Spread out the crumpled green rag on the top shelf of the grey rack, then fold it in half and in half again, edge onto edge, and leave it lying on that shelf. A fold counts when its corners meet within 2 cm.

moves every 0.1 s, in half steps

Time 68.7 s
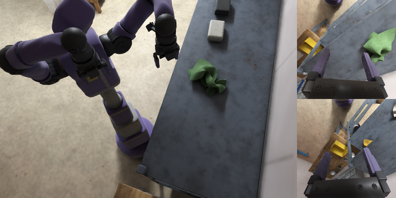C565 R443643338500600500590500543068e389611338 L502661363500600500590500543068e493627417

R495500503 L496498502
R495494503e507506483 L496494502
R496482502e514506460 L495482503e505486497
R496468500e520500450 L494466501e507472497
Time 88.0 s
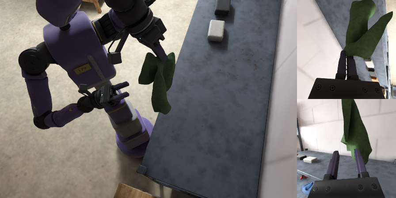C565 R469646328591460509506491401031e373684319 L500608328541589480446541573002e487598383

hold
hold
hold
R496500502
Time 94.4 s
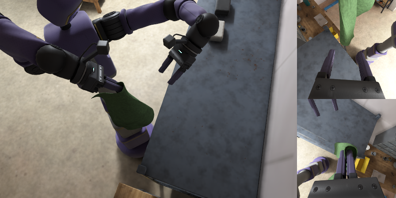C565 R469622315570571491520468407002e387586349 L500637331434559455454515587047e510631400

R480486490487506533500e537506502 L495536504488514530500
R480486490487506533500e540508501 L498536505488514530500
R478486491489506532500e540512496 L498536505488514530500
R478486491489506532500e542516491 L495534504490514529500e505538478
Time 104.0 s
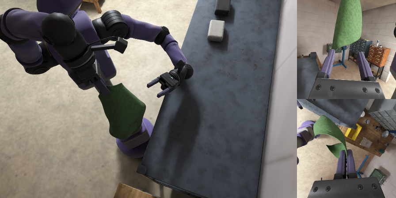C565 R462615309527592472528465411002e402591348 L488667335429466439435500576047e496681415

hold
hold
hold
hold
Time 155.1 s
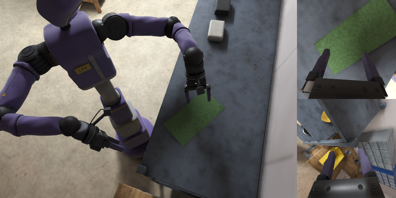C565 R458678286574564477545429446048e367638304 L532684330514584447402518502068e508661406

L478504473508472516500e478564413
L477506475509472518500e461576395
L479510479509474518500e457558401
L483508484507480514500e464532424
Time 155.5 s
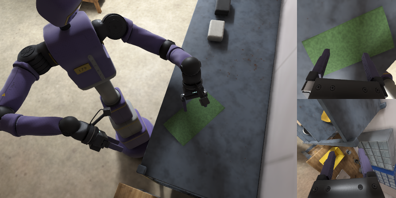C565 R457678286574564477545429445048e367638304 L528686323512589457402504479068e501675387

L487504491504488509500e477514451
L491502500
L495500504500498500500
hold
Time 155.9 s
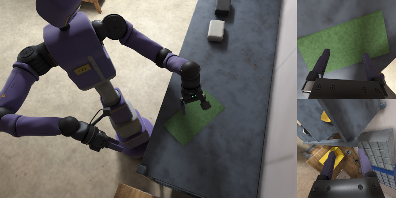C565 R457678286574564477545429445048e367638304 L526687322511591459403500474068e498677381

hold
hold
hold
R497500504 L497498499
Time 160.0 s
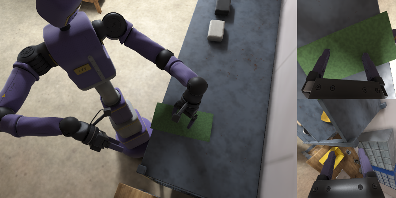C565 R458678286574564477545429445048e367638304 L513691313474591466428505569068e500671375

L481486502480488481482
L479492503476486478500
L479492501474486477500
L480492501474488477500
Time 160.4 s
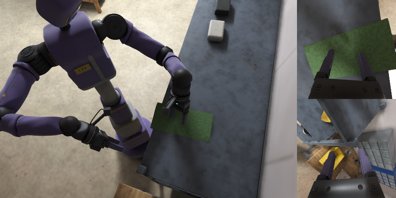C565 R458678287574564477545429446048e367638304 L510689314494586449424529559050e499678384

L480492501476488478484
L480492501476486478500
L480492501475486476491
L481492502475486476500
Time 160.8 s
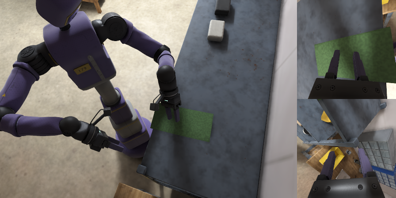C565 R458678286574564477545429445048e367638304 L507688313512576436426550545028e496684392

L480492505474486477492
L478492506475488476500
L476494505477488475500
L469498508481492474500
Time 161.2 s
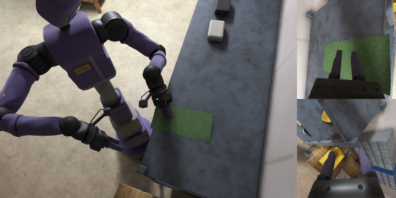C565 R457678286574564477545429445048e367638304 L503686314531558425433570526019e490690397

L460502513483496470500
L452508516486498467500
L448510521488498466500
L446510521490498465500e458520529
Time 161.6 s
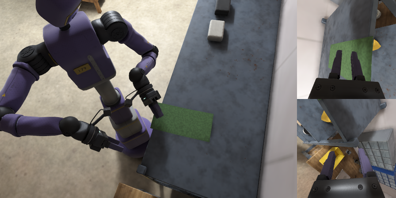C565 R457678286574564477545429445048e367638304 L492688317546537420453587514019e480696404

L447512523490500465506e457516532
L456520528491500471500e441516544
L466530536493500477500e428512557
L484538541497500484500e433502559
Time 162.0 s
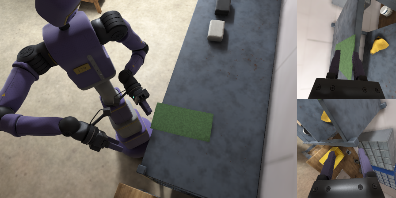C565 R457678286574564477545429445048e367638304 L483692322553522418472596508025e467699416

L499538540499500494516e445494551
L507526528e466494530
L510514515e484498512
hold
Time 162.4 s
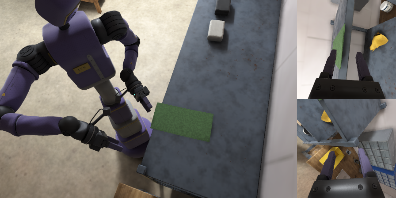C565 R457678287574564477545429446048e367638304 L483699329553519417477597507041e458698424

hold
hold
hold
hold
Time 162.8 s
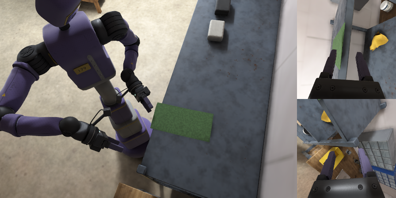C565 R457678286574564477545429445048e367638304 L483699329553519418477597507041e458698424

hold
L502500504
L503500505
hold
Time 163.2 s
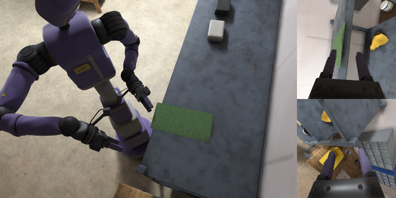C565 R457678286574564477545429445048e367638304 L484699329553519418477597507041e458698424

hold
hold
L503498496
L510498489
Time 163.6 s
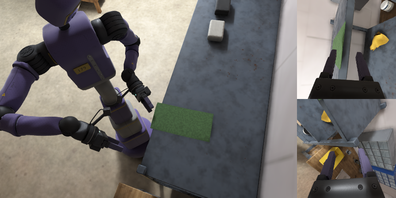C565 R457678286574564477545429445048e367638304 L484699329553519418477597507041e459698424

L515498480
L517496476
L516496479
L511498486499498498460
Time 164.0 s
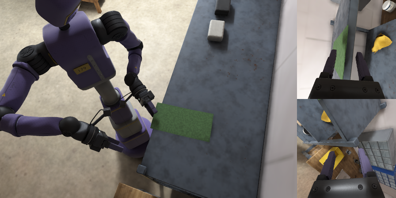C565 R457678286574564477545429445048e367638304 L488699323554519418477597507041e462700418

L505496496
L499494503500500500500
hold
L497496504
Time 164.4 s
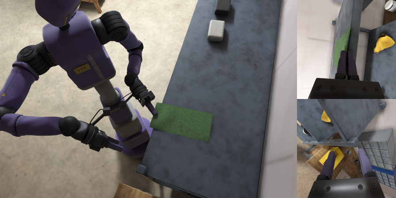C565 R457678287574564477545429446048e367638304 L489697323554517418478597506003e463700417

hold
L499506503502500504500
L501504502502500508500
L501500502504500513500
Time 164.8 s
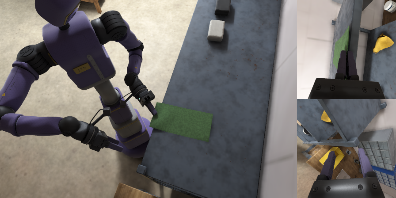C565 R457678286574564477545429445048e367638304 L489696323554519418475597507003e463700417

L503492501506500522500
L509484500509500529500e541496474
L515474499508500531500e550492465
L521466497509500533500
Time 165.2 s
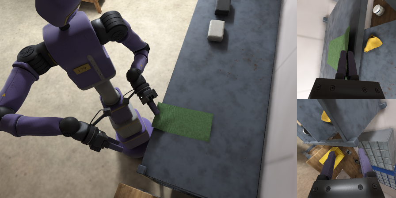C565 R457678286574564477545429445048e367638304 L491693322549533419458590512003e471699412

R498498505 L525458497509500533500
L527450496509500533500
L521446497509500533500
L511446499508500531500e544474430
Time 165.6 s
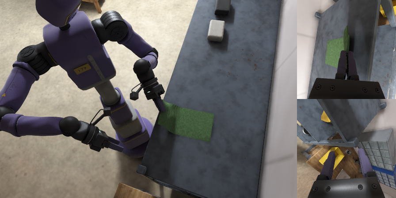C565 R458678286574564477545429445048e367638304 L497683320538551422437575518003e482696399

L506450499509500533500e539470433
L508456498509500533500
L521472497509500533500
L535492494509500533500
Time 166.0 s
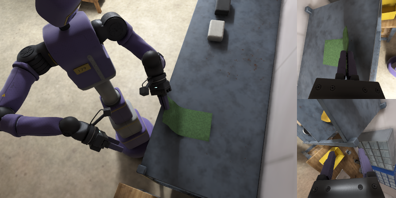C565 R457678286574564477545429445048e367638304 L501674319521565427418552524003e489689386

L548508490508500531500
L557520488508498531500
L560524487508498531500
L562526486508500531500
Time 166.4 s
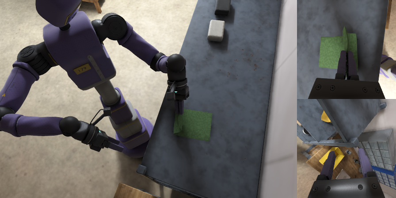C565 R458678286574564477545429445048e367638304 L514678315503573432408528527003e492685382

L559524485510500531500
L554522487509498527500
L539516493507498519500
L522510496503498512500
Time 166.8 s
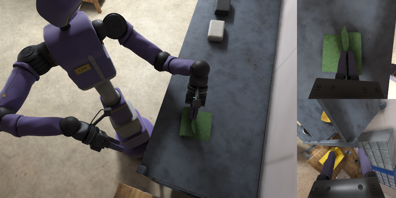C565 R458678286574564477545429445048e367638304 L525682312488576436404509528003e496677377

L509506500503498505500
hold
hold
hold
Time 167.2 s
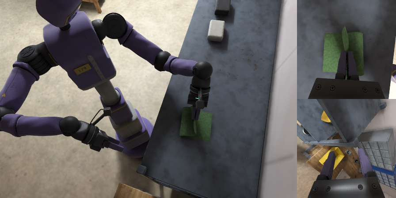C565 R458678286574564477545429446048e367638304 L526683312488577437404507527003e497676376

hold
hold
L494498501
L492498502
hold
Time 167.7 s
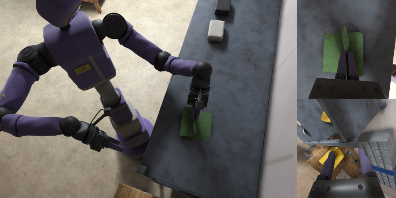C565 R458678286574564477545429445048e367638304 L526683312488577437404507527003e497676376

hold
hold
L502502499
L512508497500498500500
L524514495500494500500
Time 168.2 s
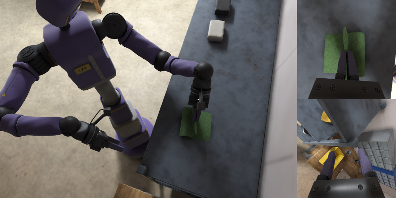C565 R458678286574564477545429446048e367638304 L528684311488577437404507527003e497675376

L534520493500492500500
L536524492500494500500
L535524494500496500500
L530524497
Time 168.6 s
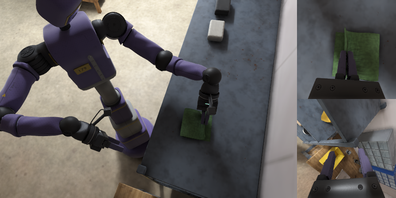C565 R458678286574564477545429445048e367638304 L536689309490577436403506523003e499670373

L521524499500498500500
L513518500501498502500
L505510502
hold
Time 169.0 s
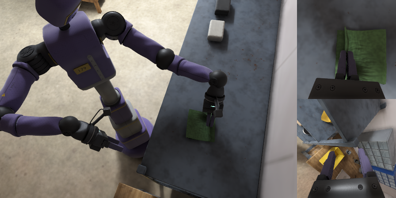C565 R457678287574564477545429446048e367638304 L541693308490576436403505522003e500665371

L499508503
L499508503
hold
L497506504502500499512
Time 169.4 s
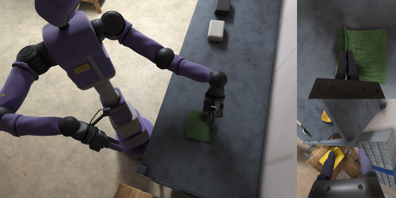C565 R457678286574564477545429446048e367638304 L541693308490576436403505522003e500664371

hold
L496504502500500500500
hold
hold
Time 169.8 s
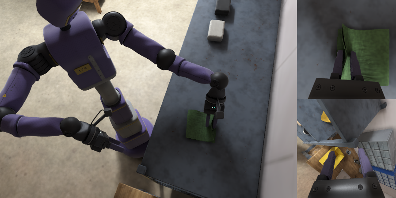C565 R458678286574564477545429445048e367638304 L542694307490577437403505522015e500665371

hold
L492496506499500498506
L497496504499500494500
L503496501497500490509
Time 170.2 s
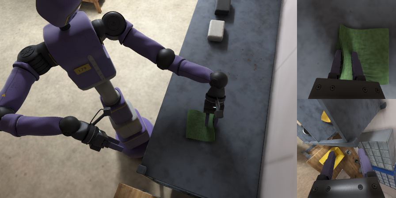C565 R458678286574564477545429446048e367638304 L542694307491577436403507522021e500665371

L507496501497500488500
L509496500498500486500
L509492500497500484500
L507488501496500482505
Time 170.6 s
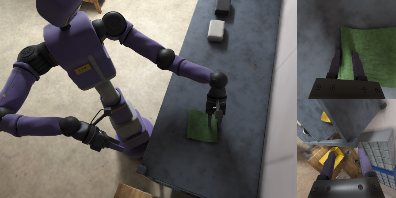C565 R458678286574564477545429445048e367638304 L546693306499576435404518522025e500666371

L504478503495500480500
L497466504495500480512
L482450504497500484500
L466442507497500488506
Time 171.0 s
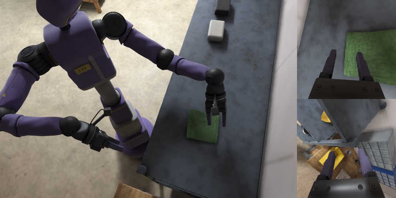C565 R458678286574564477545429446048e367638304 L546686307510573432408532521042e500669374

L465450510497500493500
L473464509498500496500
L482480504499500498500
hold
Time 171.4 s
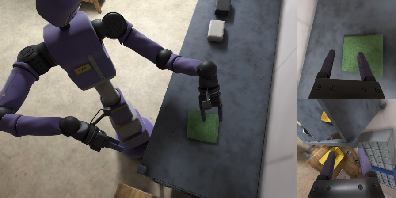C565 R458678286574564477545429446048e367638304 L541678308513571431409536521048e499672375

hold
hold
L490490516
L482482533500500500507
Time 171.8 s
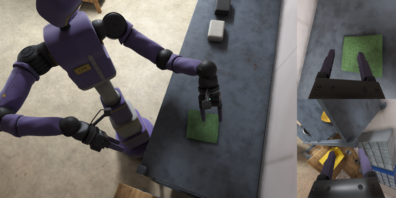C565 R458678286574564477545429445048e367638304 L540678309513571431409536521048e499672376

L473470555
L465458575500500500513e509510542
L461454585e512506548
L460454588e515498559
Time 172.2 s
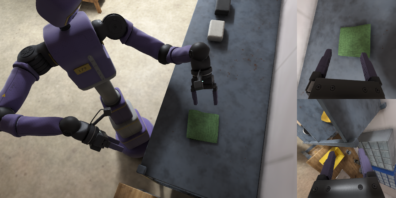C565 R458678287574564477545429446048e367638304 L534669324513571431409537520061e501675386

L461454585e521484572
L462456578501502502507e518476575
L469468559e513474560
L478478537e508480540
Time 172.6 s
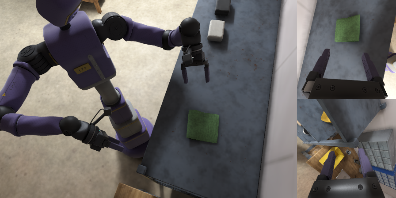C565 R458678287574564477545429446048e367638304 L528661340513571431409537520068e504672402

L486488518e504488518
hold
hold
hold
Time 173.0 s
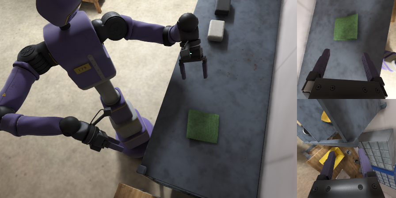C565 R458678286574564477545429445048e367638304 L527659342513572431409536521068e505670404

hold
hold
hold
hold
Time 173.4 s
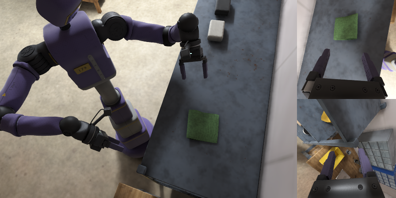C565 R458678287574564477545429446048e367638304 L527659342512572431409536521068e505670404

hold
hold
hold
hold
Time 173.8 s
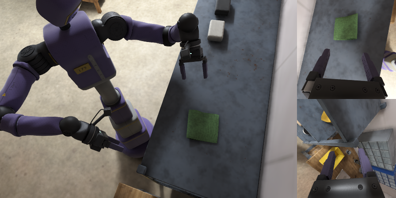C565 R458678286574564477545429445048e367638304 L527659342512572431409536521068e505670404

hold
hold
hold
hold
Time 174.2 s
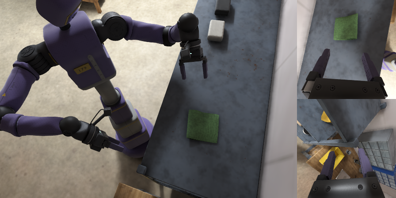C565 R458678286574564477545429445048e367638304 L527659342512572431409536521068e505670404

done
